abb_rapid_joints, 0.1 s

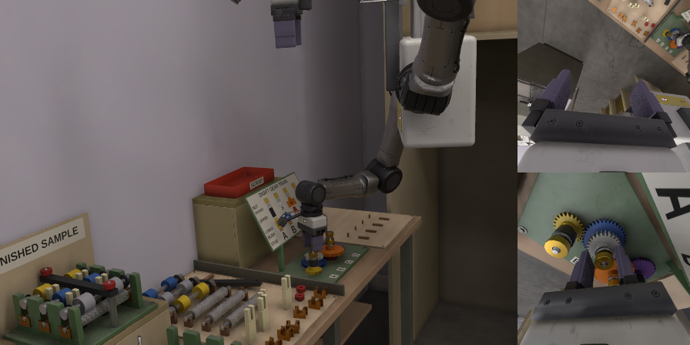R joints 11 20 -46 104 22 -96 10, 358 -106 74, 0 0 -100, 62 -79 0, 36. L joints 12 125 12 104 130 -103 19, 327 461 729, 0 0 -100, 0 -100 0, 94. Torso joints 498. Base. Camera 173 1678 756, 18 -95 -23, -98 -17 -7
T_ROB_R: MoveAbsJ [10.9,19.8,-45.7,103.7,21.5,-96.5,9.7], vmax, fine, tool0;
T_ROB_R: g_MoveTo 36.2;
T_ROB_L: MoveAbsJ [12.3,124.9,11.7,103.9,130.5,-103.0,18.5], vmax, fine, tool0;
T_ROB_L: g_MoveTo 94.0;
Set_torso [498.2];
Set_base [0.0,0.0,0.0];

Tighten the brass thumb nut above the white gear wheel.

T_ROB_R: MoveAbsJ [16.4,24.2,-54.0,103.8,27.2,-93.3,-12.3], vmax, fine, tool0;
Set_base [0.0,0.1,0.0];
